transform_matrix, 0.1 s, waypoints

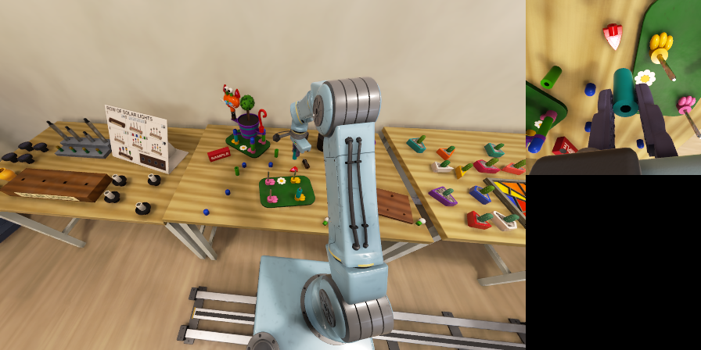R 614 103 147, 2 0 -100, -89 -45 -1, 20. Base. Camera 15 192 692, 63 6 -78, 10 -100 0
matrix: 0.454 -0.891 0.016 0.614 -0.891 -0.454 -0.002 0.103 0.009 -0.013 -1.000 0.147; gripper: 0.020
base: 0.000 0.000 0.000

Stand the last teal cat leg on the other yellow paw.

matrix: 0.432 -0.902 0.015 0.557 -0.902 -0.432 -0.001 0.098 0.008 -0.013 -1.000 0.171; gripper: 0.010
base: 0.000 -0.001 0.000
